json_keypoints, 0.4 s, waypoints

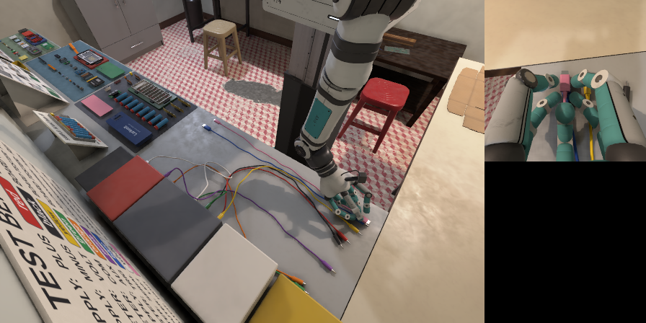R 290 415 22, 3 82 -57, 57 -48 -66, 27, tips 0 -29 147, 26 -9 146, 8 12 147, 12 -17 93, -14 -5 147. Base. Camera 717 393 669, -40 -44 -80, -72 70 -3
{"arm": {"points": [286.7, 316.2, 90.2, 276.4, 426.0, 37.3, 303.3, 403.5, 6.2], "thumb": [0.0, -28.7, 146.8], "index": [26.4, -9.2, 146.2], "middle": [8.5, 11.6, 146.9], "ring": [12.4, -17.3, 93.0], "little": [-14.0, -5.0, 147.1]}, "base": [0.0, 0.0, 0.000]}

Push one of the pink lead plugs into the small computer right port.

{"arm": {"points": [286.8, 317.1, 89.3, 277.4, 426.1, 35.4, 302.6, 405.1, 6.4], "thumb": [0.0, -28.8, 146.7], "index": [26.6, -9.1, 146.4], "middle": [5.0, 6.7, 146.1], "ring": [12.3, -17.3, 93.2], "little": [-8.4, -2.5, 146.3]}}
